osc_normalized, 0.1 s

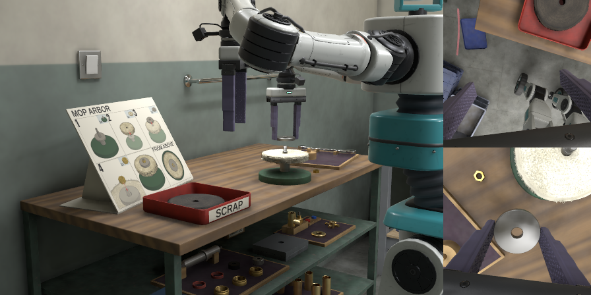R 617 -237 942, 1 0 -100, 51 86 1, 68. L 320 371 1075, 0 0 -100, 50 -86 0, 128. Base. Camera -477 1291 1227, 66 -73 -17, -74 -67 -1

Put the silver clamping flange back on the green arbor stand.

[-0.093, 0.127, 0.028, 0.000, 0.000, 0.000, 0.10, 0.000, 0.000, 0.000, 0.000, 0.000, 0.000, -1.00, 0.000, 0.000, 0.000]
